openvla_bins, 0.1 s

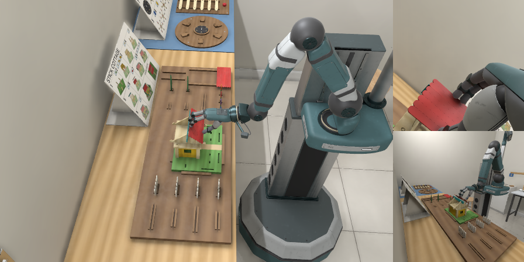R 7 -14 1427, -64 47 60, -77 -44 -47, 52, tips 15 12 125, 21 78 126, 4 80 126. Base. Camera 1258, 1 -65 -76

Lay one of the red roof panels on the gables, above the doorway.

128 129 129 128 128 128 98 128 128 128 128 128 128 128 128 128 128 128 128
